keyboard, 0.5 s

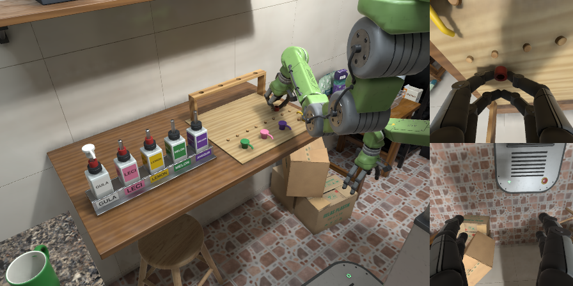R 553 872 929, 0 100 0, -85 0 -53, 126, tips 18 -74 147, 18 74 147, -18 74 147, -18 -74 147. L 226 632 1155, -15 91 39, -93 0 -38, 16, tips 18 14 147, 18 -17 147, -18 -6 143, -18 6 143. Base. Camera 1584, -2 58 81, 100 3 0

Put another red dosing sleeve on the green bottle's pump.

L> a50 r61 s44 q7 x15 index 0 1 0
